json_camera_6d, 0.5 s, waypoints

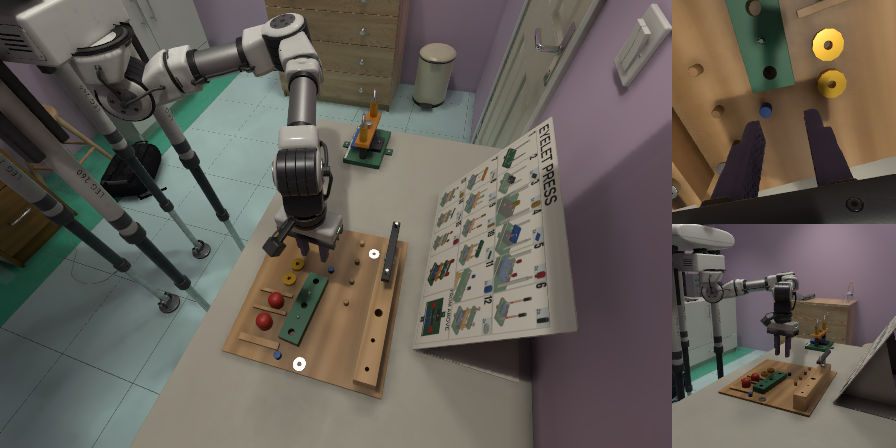R -43 57 628, 5 59 81, -93 -27 25, 32. Base. Camera 639, -5 -59 -81
{"arm": {"position": [-0.043, 0.057, 0.628], "rotation": [-0.370, 0.760, -0.535, -0.928, -0.273, 0.254], "gripper": 0.032}, "base": [0.000, 0.000, 0.000]}

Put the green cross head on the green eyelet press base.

{"arm": {"position": [-0.066, 0.147, 0.616], "rotation": [-0.377, 0.757, -0.533, -0.925, -0.279, 0.258], "gripper": 0.059}, "base": [0.000, 0.000, 0.000]}
